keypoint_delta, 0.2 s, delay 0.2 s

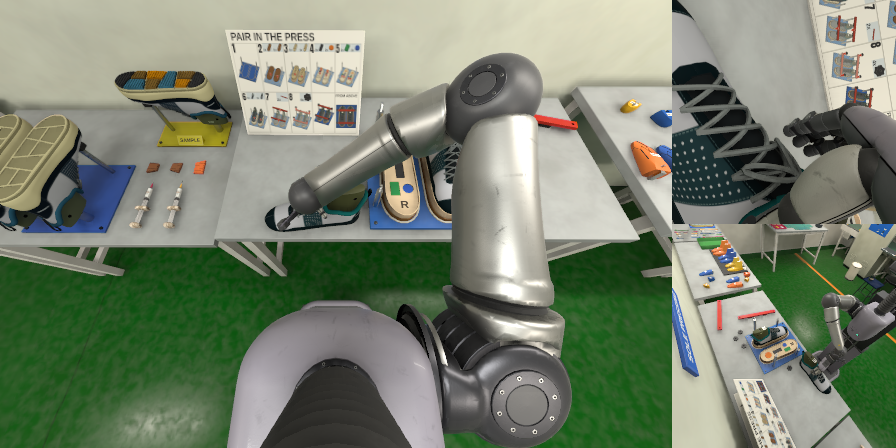R -49 544 313, 29 96 3, -36 8 93, 81, tips 13 -10 103, 18 89 104, 3 90 105, -10 90 102. Base. Head 0 66. Camera 1441, 0 91 41, 100 0 0

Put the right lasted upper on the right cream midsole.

R498502502531488514475511477t500500499i500500500m500500500r500500500 B500500500 E500500
